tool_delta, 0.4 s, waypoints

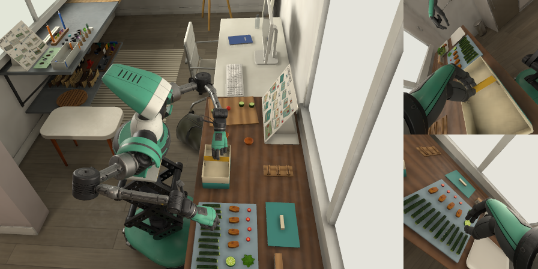R -57 1158 698, 0 100 0, 100 0 9, 11, tips 15 33 125, 24 60 125, 6 60 125, -10 40 66, -21 39 60. L -9 1235 1131, 0 100 -6, 12 6 99, 0, tips 14 -41 124, 23 -54 125, 6 -54 125, -10 -43 56, -22 -42 51. Base. Camera 2214, -5 69 72, 100 7 0

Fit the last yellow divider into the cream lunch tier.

R500499500500500498501t500500500r500500500l500500499 L500500506500501498501t501484493i498509496m500508496r500500500l501501501 B500501500
